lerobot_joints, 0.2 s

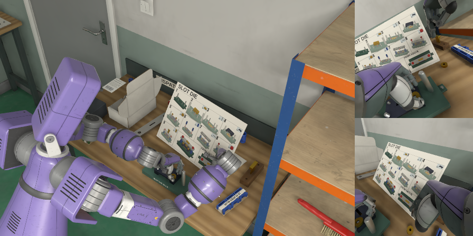R joints 61 27 11 80 53 -94 -12, 574 -306 153, -9 39 -92, 97 26 2, 0, tips 21 44 80, 18 47 124, 6 43 74, -10 40 66. L joints 89 -1 -90 86 23 -81 93, 497 -171 68, 7 -14 -99, -100 1 -7, 33, tips 20 -20 125, 24 -68 125, 6 -68 125, -10 -40 66. Torso joints 442. Base. Camera -360 -878 1398, 58 47 -67, 63 -78 -1
{"right_j1.pos": 60.7, "right_j2.pos": 27.1, "right_j3.pos": 10.9, "right_j4.pos": 80.3, "right_j5.pos": 53.5, "right_j6.pos": -93.8, "right_j7.pos": -11.9, "right_grip.pos": 0, "right_thumb_x.pos": 20.6, "right_thumb_y.pos": 43.9, "right_thumb_z.pos": 80.3, "right_index_x.pos": 17.7, "right_index_y.pos": 47.4, "right_index_z.pos": 124.5, "right_middle_x.pos": 5.7, "right_middle_y.pos": 43.3, "right_middle_z.pos": 74.2, "right_ring_x.pos": -10.2, "right_ring_y.pos": 40.0, "right_ring_z.pos": 66.4, "left_j1.pos": 88.8, "left_j2.pos": -1.1, "left_j3.pos": -89.9, "left_j4.pos": 86.3, "left_j5.pos": 22.8, "left_j6.pos": -81.2, "left_j7.pos": 93.4, "left_grip.pos": 35, "left_thumb_x.pos": 20.4, "left_thumb_y.pos": -19.8, "left_thumb_z.pos": 124.8, "left_index_x.pos": 23.7, "left_index_y.pos": -68.0, "left_index_z.pos": 125.0, "left_middle_x.pos": 6.3, "left_middle_y.pos": -67.9, "left_middle_z.pos": 124.8, "left_ring_x.pos": -9.9, "left_ring_y.pos": -40.4, "left_ring_z.pos": 65.8, "t1.pos": 441.5, "forward.pos": 0.0, "left.pos": 0.0, "turn_left.pos": 0.0}

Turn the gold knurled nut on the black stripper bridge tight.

{"right_j1.pos": 60.9, "right_j2.pos": 27.1, "right_j3.pos": 10.8, "right_j4.pos": 80.1, "right_j5.pos": 53.4, "right_j6.pos": -93.7, "right_j7.pos": -12.0, "right_grip.pos": 0, "right_thumb_x.pos": 20.5, "right_thumb_y.pos": 44.0, "right_thumb_z.pos": 80.2, "right_index_x.pos": 17.3, "right_index_y.pos": 48.1, "right_index_z.pos": 124.3, "right_middle_x.pos": 5.7, "right_middle_y.pos": 43.0, "right_middle_z.pos": 74.3, "right_ring_x.pos": -10.2, "right_ring_y.pos": 40.0, "right_ring_z.pos": 66.3, "left_j1.pos": 89.0, "left_j2.pos": 1.9, "left_j3.pos": -90.7, "left_j4.pos": 89.9, "left_j5.pos": 22.8, "left_j6.pos": -81.8, "left_j7.pos": 94.3, "left_grip.pos": 29, "left_thumb_x.pos": 13.4, "left_thumb_y.pos": -26.4, "left_thumb_z.pos": 123.9, "left_index_x.pos": 23.6, "left_index_y.pos": -68.0, "left_index_z.pos": 125.1, "left_middle_x.pos": 6.3, "left_middle_y.pos": -68.2, "left_middle_z.pos": 125.2, "left_ring_x.pos": -9.9, "left_ring_y.pos": -40.5, "left_ring_z.pos": 65.3, "t1.pos": 441.4, "forward.pos": 0.1, "left.pos": 0.1, "turn_left.pos": 0.0}
